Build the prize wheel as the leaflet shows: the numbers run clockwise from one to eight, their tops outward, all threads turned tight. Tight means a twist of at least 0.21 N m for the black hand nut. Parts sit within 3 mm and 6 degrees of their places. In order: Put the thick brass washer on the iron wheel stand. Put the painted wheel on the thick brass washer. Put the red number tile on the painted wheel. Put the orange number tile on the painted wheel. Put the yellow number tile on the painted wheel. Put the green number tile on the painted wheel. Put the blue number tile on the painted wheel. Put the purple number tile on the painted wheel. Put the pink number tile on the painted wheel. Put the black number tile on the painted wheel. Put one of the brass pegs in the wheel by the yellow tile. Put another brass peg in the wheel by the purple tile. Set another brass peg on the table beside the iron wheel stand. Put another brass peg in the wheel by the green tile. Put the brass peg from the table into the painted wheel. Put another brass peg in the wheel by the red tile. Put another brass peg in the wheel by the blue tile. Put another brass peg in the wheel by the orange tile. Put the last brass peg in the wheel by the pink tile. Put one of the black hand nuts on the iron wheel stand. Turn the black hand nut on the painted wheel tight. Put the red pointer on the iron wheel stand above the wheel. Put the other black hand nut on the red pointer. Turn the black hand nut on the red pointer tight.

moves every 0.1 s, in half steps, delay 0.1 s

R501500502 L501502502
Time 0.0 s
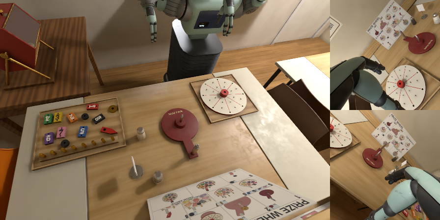C556 R491609436500600500520500402081t513490603i518589604m503590605e444586516 L571592430500600500480500598081t513510603i518411604m503410605e639538467

R500494504 L500494504
R501480506e499476506 L501478506498500501500e498476513
R501464506497500499500e494456506 L501462509497500499500e496456521
R500450507e492446502 L501450509e493444523
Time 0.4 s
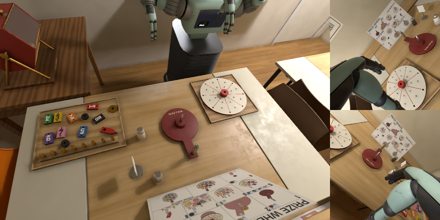C556 R491605436500600500520500402081t513490603i518589604m503590605e444584516 L571588430500600499480500598081t513510603i518411604m503410605e639536469

R500450507e491446496 L500450504e495448519
R501456502e491450494 L500456500e496452517
R502460499e491454494 L502462499e498454515
R502462499e493456493 L503464501e497456514
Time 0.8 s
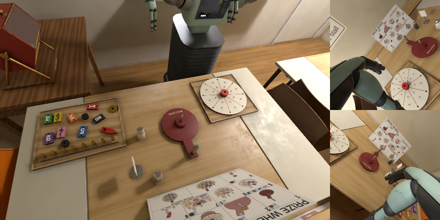C556 R491594437501600499520499402081t513490603i518589604m503590605e442572516 L571577431501600499480501598081t513510603i518411604m503410605e638524473

R503462501e492460491 L503464501e498458513
R503464501e492464491 L503466501e497460511
R502472499e492466491 L502474499501500502500e498462508
R502486499501500502500e492476491 L502486499e498470504
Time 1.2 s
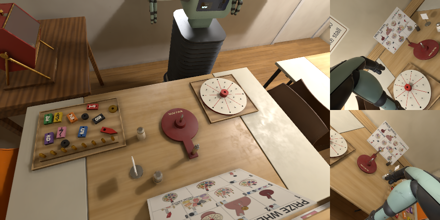C556 R491586436501600499520499402081t513490603i518589604m503590605e441563514 L571569431500600499480501598081t513510603i518411604m503410605e637515476

Re496492490 L503498498
R503502501
hold
hold
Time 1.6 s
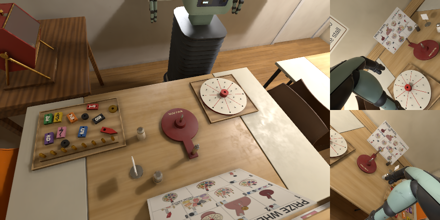C556 R491585436500600500520500402081t513490603i518589604m503590605e440560513 L571568430500600500480500598081t513510603i518411604m503410605e637511476

L500500504500500500500
L500500504 B500498501
B501493504
B502484510
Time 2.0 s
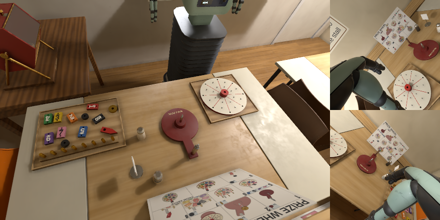C556 R491585435500600500520500402081t513490603i518589604m503590605e439561512 L571568430500600500480500598081t513510603i518411604m503410605e637511476

B503475515
B503466520
B504458525
B506452530
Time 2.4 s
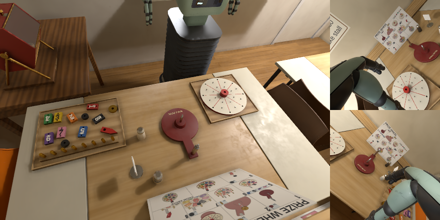C556 R485585428500600500525500403081t513490603i518589604m503590605e431561504 L565568427500600500475500597081t513510603i518411604m503410605e629511476

B507446533
B508440536
B508436539
B509434541
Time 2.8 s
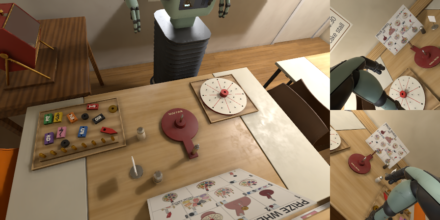C556 R473585411500600500535500406081t513490603i518589604m503590605e412561482 L552568418500600500465500594081t513510603i518411604m503410605e612511474

B509432541
B509431542
B509432542
B509435540
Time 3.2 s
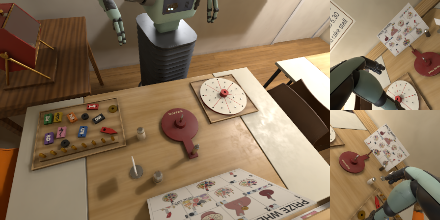C556 R460585389500600500547500412081t513490603i518589604m503590605e391561452 L538568406500600500453500588081t513510603i518411604m503410605e591511469

B508438538
R504500502500500500500 B507441535
B506447532
B506454528
